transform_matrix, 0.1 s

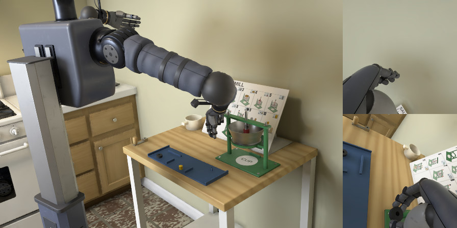R 434 -312 146, 0 -1 -100, 69 73 0, 19, tips 15 28 125, 24 62 126, 7 61 125, -10 41 58, -22 41 53. L 516 115 610, 59 -79 -19, -77 -62 16, 96, tips 15 12 123, 21 -106 124, 4 -106 125, -13 -107 122, -28 -104 102. Base. Camera -670 -989 693, 74 59 -33, 60 -79 -8
right matrix: -0.727 0.686 0.003 0.434 0.686 0.727 -0.005 -0.312 -0.006 -0.001 -1.000 0.146; gripper: 0.019; thumb: 0.015 0.028 0.125; index: 0.024 0.062 0.126; middle: 0.007 0.061 0.125; ring: -0.010 0.041 0.058; little: -0.022 0.041 0.053
left matrix: 0.240 -0.772 0.589 0.516 -0.051 -0.616 -0.786 0.115 0.969 0.159 -0.188 0.610; gripper: 0.096; thumb: 0.015 0.012 0.123; index: 0.021 -0.106 0.124; middle: 0.004 -0.106 0.125; ring: -0.013 -0.107 0.122; little: -0.028 -0.104 0.102
base: 0.000 0.000 0.000

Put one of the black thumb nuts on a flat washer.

right matrix: -0.835 0.549 -0.004 0.453 0.550 0.835 -0.002 -0.315 0.003 -0.004 -1.000 0.175; gripper: 0.004; thumb: 0.017 0.046 0.120; index: 0.023 0.053 0.123; middle: 0.006 0.054 0.122; little: -0.021 0.041 0.051
left matrix: 0.240 -0.772 0.589 0.516 -0.051 -0.616 -0.786 0.115 0.969 0.159 -0.187 0.610
